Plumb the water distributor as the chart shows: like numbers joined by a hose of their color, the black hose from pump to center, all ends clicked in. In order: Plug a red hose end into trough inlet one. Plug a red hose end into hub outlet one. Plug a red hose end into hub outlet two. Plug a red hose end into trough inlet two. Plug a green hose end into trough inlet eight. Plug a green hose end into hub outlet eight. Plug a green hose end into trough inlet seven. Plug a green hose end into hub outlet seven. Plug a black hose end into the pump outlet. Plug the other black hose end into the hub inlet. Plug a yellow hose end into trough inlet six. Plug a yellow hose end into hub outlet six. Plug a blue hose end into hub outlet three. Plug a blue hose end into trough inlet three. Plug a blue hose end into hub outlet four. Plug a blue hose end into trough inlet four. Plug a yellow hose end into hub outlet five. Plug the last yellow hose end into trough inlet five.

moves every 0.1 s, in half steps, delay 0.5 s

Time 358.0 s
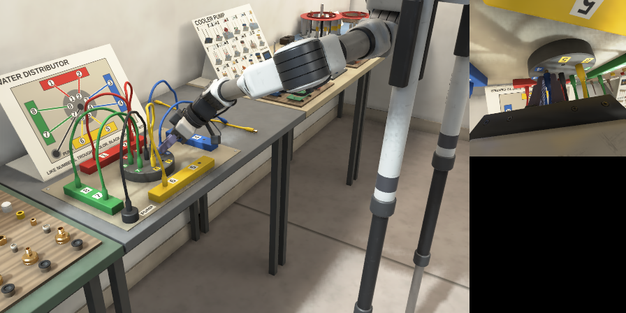C528 R446649537430571508489501401012e530568464

R500514500
R500518500
R500522500
R500522500
R500518500
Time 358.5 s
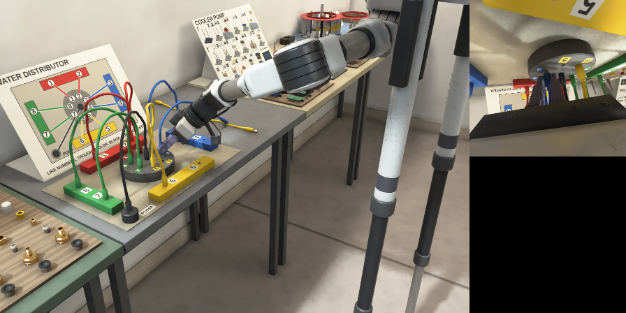C528 R446649537430571508489501401012e530568464

R500512500
R500508500e494490506
R500504500
R500500500
hold
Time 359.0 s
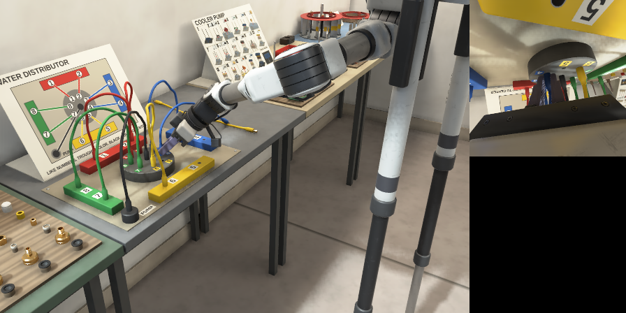C528 R446650537429570508489501401012e530571464

R500498500
hold
hold
R500498500500500500514
hold
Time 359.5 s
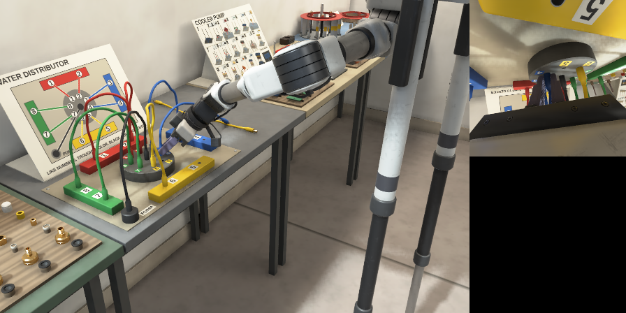C528 R446650537430571508489501401012e530569464

hold
hold
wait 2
R500502500
hold
hold
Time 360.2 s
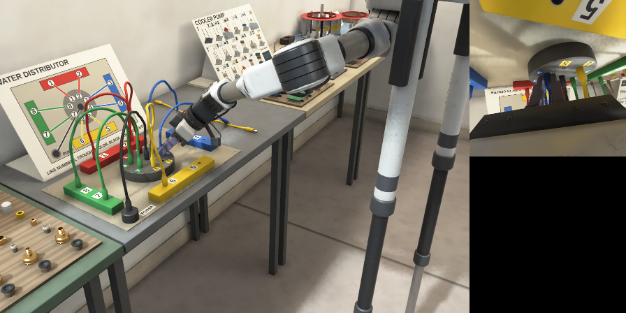C528 R446650537430571508489501401018e530569464

hold
R533470502499498498500
R566444506500496496500
R579446526502488487500e505456497
R576468549504478479500e475470526
R569482564504474475500e458484543
R567488568503474473500e450490554
R567488568505472472500e451496556
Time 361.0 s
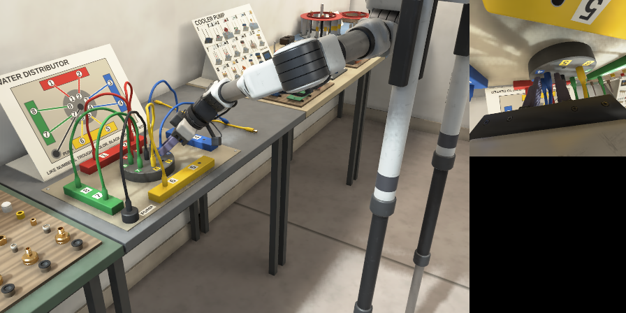C528 R448648537430571507490501401026e531567464

R566488566505472472500e452504562
R564490567505474472500e456508560
R561490566506474474500e460512562
R554496566506472474500e462518559
R547498565507472475500
